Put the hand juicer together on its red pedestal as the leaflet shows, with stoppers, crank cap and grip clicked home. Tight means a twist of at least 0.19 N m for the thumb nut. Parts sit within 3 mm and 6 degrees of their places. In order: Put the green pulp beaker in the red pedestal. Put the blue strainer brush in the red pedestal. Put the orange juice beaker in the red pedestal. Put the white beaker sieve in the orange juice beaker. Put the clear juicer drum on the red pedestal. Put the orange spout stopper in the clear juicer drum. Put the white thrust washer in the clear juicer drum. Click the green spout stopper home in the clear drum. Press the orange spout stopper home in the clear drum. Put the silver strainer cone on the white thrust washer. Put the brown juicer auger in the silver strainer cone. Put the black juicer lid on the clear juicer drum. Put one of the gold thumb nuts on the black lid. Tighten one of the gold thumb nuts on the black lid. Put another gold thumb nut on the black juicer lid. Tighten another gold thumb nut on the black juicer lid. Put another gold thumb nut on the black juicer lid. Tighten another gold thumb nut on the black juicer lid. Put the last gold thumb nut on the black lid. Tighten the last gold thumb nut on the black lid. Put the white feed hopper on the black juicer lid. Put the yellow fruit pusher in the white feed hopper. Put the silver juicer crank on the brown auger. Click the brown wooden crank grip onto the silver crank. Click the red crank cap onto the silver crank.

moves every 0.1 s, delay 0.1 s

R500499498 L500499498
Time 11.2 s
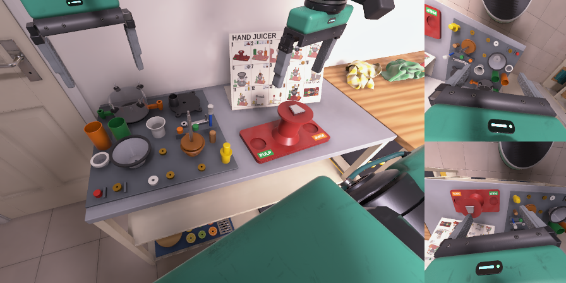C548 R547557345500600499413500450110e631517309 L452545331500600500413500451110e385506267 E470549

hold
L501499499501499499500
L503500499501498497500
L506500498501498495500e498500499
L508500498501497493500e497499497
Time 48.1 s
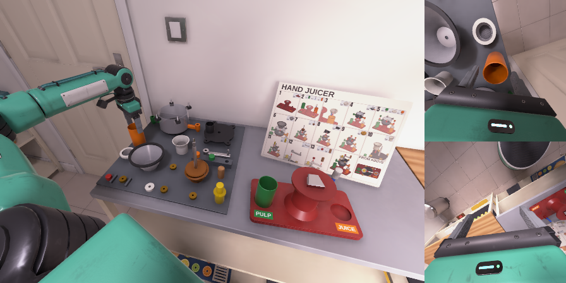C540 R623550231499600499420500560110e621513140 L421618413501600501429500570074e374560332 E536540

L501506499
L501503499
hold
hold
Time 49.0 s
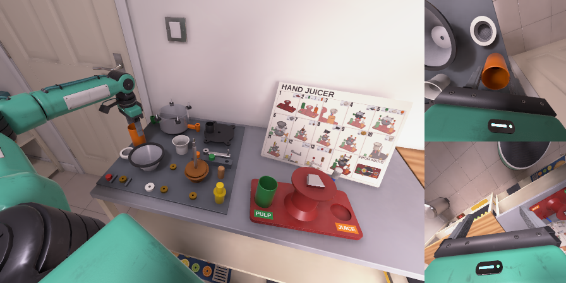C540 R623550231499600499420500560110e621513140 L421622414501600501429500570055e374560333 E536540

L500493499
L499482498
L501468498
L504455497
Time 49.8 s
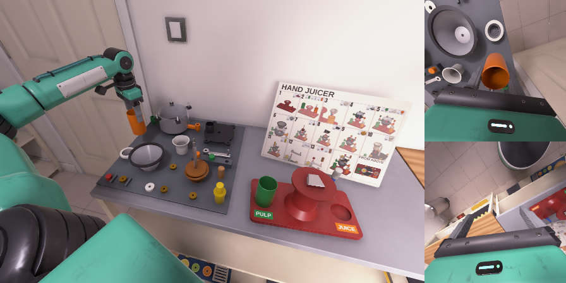C540 R623550231499600499420500560110e621513140 L429602409502600501428500569055e375559333 E536540

L555490473500499500500
L556491473
L556492473e521483519
L556492473
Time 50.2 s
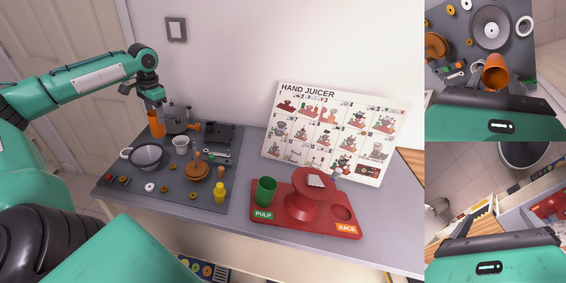C540 R623550231499600499420500560110e621512140 L453597398501600501428500569055e380555339 E536540

L555490473
L555492473
L556492473
L556492473500499499500e537480522
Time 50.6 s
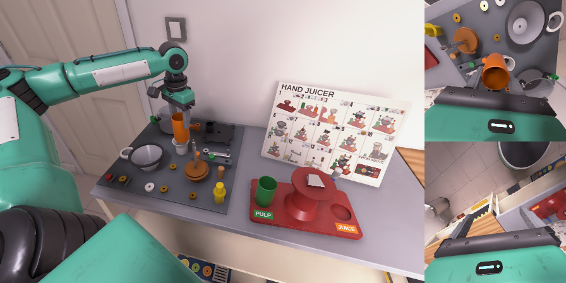C540 R623550231499600499420500560110e621513140 L477594386501600501427500569055e391548349 E536540

L554492474e542479521
L555491474e545480520
L556491474e549482519
L555491474e551483516
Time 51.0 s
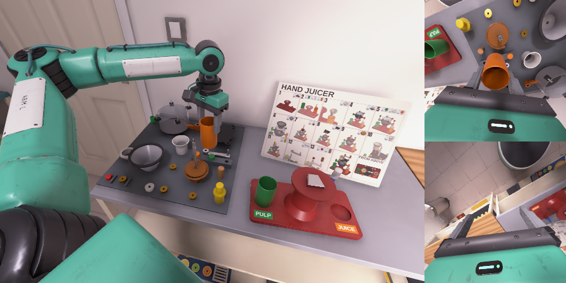C540 R623550231499600499420500560110e621513140 L505590372501600501427500568055e415537360 E536540

L554491474500499500500e552483513
L554491474e555484510
L555491474e556485507
L555492474e556487503
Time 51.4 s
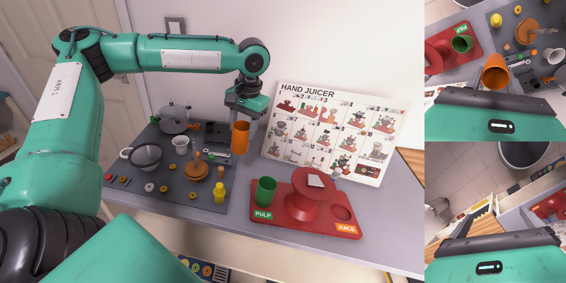C540 R623550231499600499420500560110e621513140 L529586360500600500426500568055e439530364 E536540

L554491474e556489500
L554491474500499499500e556492497
L554491474e556491493
L554492474e557492489
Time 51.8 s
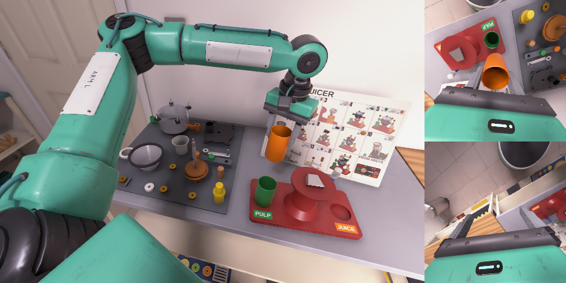C540 R623550231499600499420500560110e620513140 L551583350501600500426501567055e458526363 E536540

L554492474e557495486
L554493474e556498483
L554499475500500499500e556501480
L553508476500499499500e554507478
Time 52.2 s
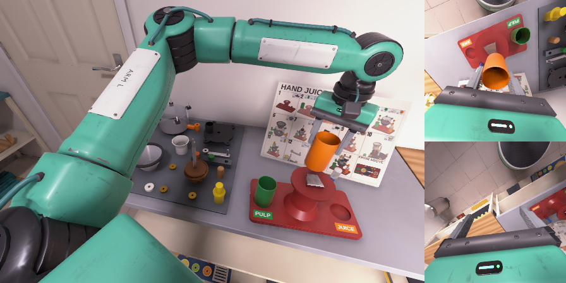C540 R623550231499600499420500560110e620513140 L575580338501600500426501567055e483523356 E536540

L546522478e549515480
L537537483e540522485
L525547489e529528492
L513554495e518530498
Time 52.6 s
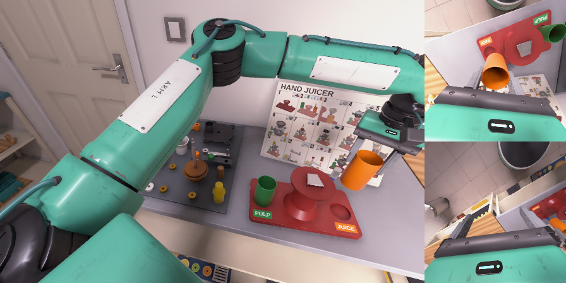C540 R622550231499600500420500560110e620512140 L596590328500600499425501566055e504528348 E536540

L504551498e510527501
L500540500e505522502
L498529501e504516501
L498517500
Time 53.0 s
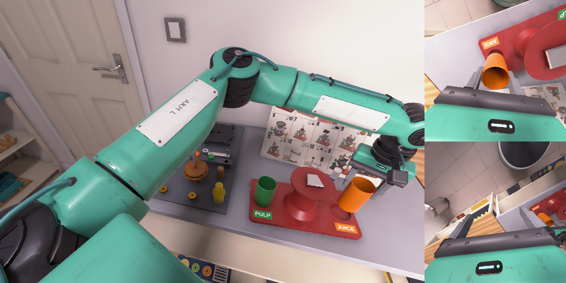C540 R622550231499600499420500560110e620513140 L600611326501600499425501566055e510540347 E536540

L498510500
L498506500
L498503500
hold
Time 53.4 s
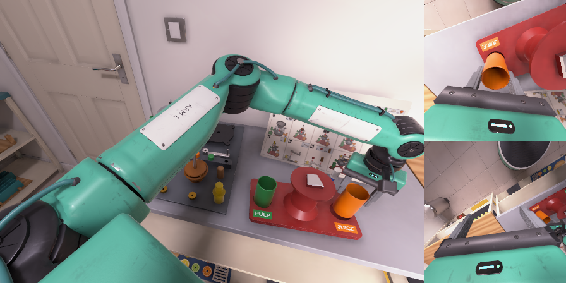C540 R622550231499600500420500560110e620513140 L600617326501600499425501566055e510543348 E536540

L499499500
hold
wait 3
L497499500
hold
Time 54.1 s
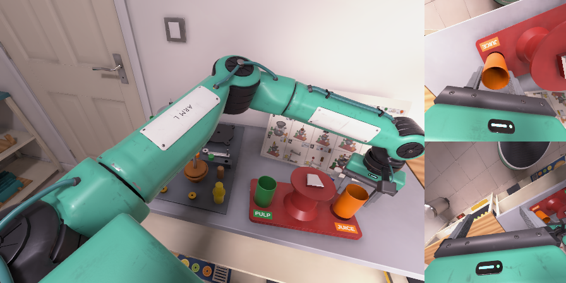C540 R622550231499600500420500560110e620513140 L600618326501600499425501566055e510543348 E536540

hold
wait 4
L499501500499499499500
L499504501
L498506501
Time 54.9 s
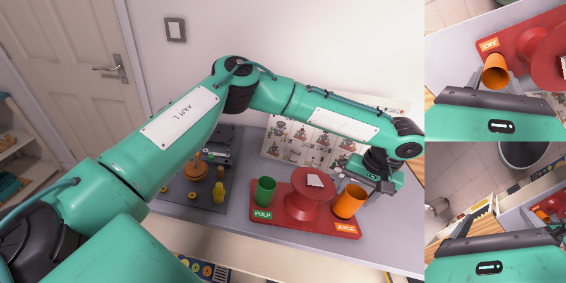C540 R622550231499600500420500560110e620513140 L600618326502600499425502566055e510543348 E536540

L499507500
L499506500
L499504500
L498502500
